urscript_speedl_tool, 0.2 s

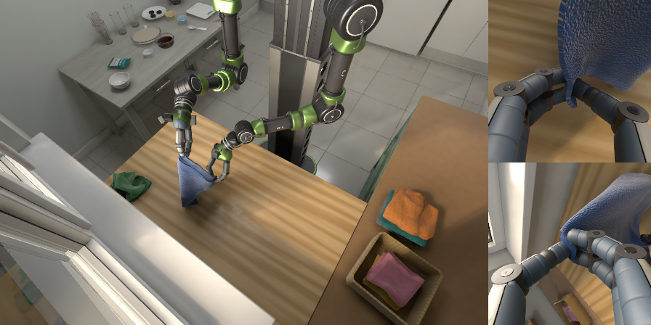R -260 715 490, -9 73 -68, 3 69 73, 0, tips 0 -6 142, 12 7 144, -12 7 144. L -186 937 504, -30 61 -74, -92 1 39, 0, tips 0 7 142, 12 -6 144, -12 -5 144. Base. Camera 1833, -6 85 53, 100 7 0

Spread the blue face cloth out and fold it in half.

speedl(in_tool([0.004, 0.033, -0.017, -0.05, -0.10, 0.10]), a=5) # right
rq_move(255) # right
set_thumb([0.000, 0.000, 0.000]) # right
set_index([0.000, 0.000, 0.000]) # right
set_middle([0.000, 0.000, 0.000]) # right
speedl(in_tool([0.014, -0.052, -0.023, -0.12, -0.01, 0.16]), a=5) # left
rq_move(255) # left
set_thumb([0.000, 0.000, 0.000]) # left
set_index([0.000, 0.000, 0.000]) # left
set_middle([0.000, 0.000, 0.000]) # left
set_base([0.000, 0.000, 0.00])
